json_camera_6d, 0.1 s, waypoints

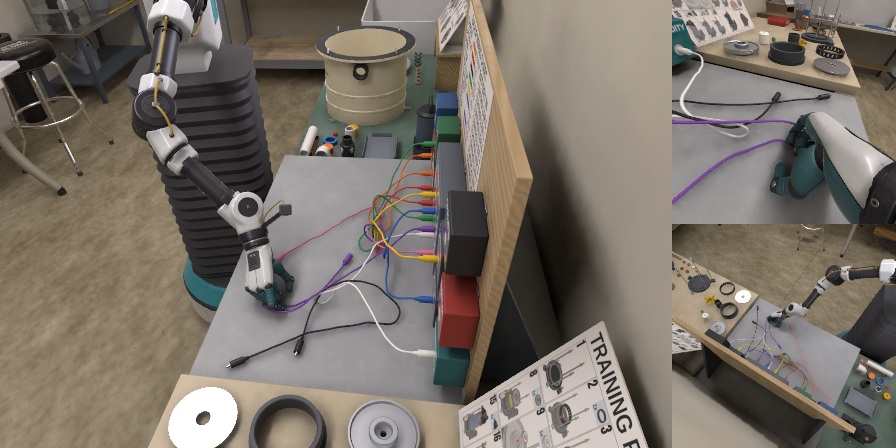R -105 169 1047, 53 71 47, -19 63 -75, 18, tips 17 24 107, 17 70 106, 6 43 73, -10 41 63, -21 39 58. Base. Camera 1583, -5 -77 -64
{"arm": {"position": [-0.105, 0.169, 1.047], "rotation": [0.829, -0.306, -0.468, -0.189, 0.634, -0.750], "gripper": 0.018, "thumb": [0.017, 0.024, 0.107], "index": [0.017, 0.070, 0.106], "middle": [0.006, 0.043, 0.073], "ring": [-0.010, 0.041, 0.063], "little": [-0.021, 0.039, 0.058]}, "base": [0.000, 0.000, 0.000]}

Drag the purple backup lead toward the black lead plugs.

{"arm": {"position": [-0.088, 0.162, 1.047], "rotation": [0.814, -0.268, -0.515, -0.257, 0.629, -0.734], "gripper": 0.028, "thumb": [0.016, 0.018, 0.107], "index": [0.015, 0.081, 0.107], "middle": [0.006, 0.044, 0.074], "ring": [-0.010, 0.041, 0.066], "little": [-0.021, 0.039, 0.058]}, "base": [0.000, 0.000, 0.000]}
